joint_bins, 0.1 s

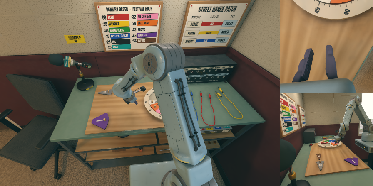R joints -15 37 18 110 143 -56 146, 525 158 113, 22 -37 -90, -87 -50 0, 28. Torso joints 561. Camera 21 177 702, 71 -7 -71, -9 -100 0

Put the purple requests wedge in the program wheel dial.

117 129 129 125 131 124 134 100 128
